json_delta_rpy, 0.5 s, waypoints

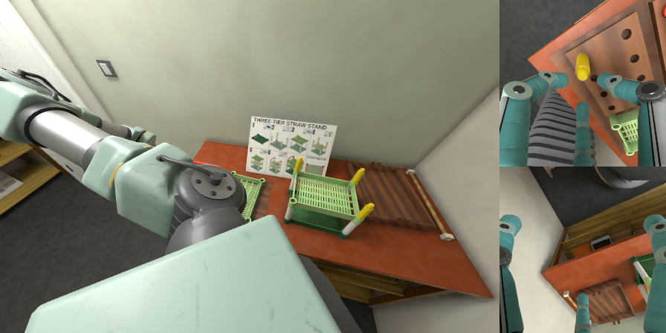R 430 -139 321, 0 0 -100, 0 100 0, 142, tips 0 -82 147, 71 41 147, -71 41 147. L -107 621 129, 0 0 -100, 60 80 0, 40, tips 0 28 146, 24 -14 146, -24 -14 146. Base. Head 67 46. Camera 53 77 699, 27 65 -71, 92 -38 0

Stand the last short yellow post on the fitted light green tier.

{"right": {"position": {"x": 0.0, "y": -0.2, "z": 0.1}, "rotation": {"roll": 0.0, "pitch": 0.1, "yaw": 0.0}}, "left": {"position": {"x": -1.0, "y": 1.9, "z": -61.1}, "rotation": {"roll": 0.2, "pitch": 0.1, "yaw": 0.0}, "thumb": {"thumb_x": 0.0, "thumb_y": 0.1, "thumb_z": 0.0}, "index": {"index_x": 0.7, "index_y": 0.0, "index_z": -0.6}, "middle": {"middle_x": 0.0, "middle_y": 0.1, "middle_z": -0.6}}, "head": {"pan": -0.2, "tilt": 0.0}}
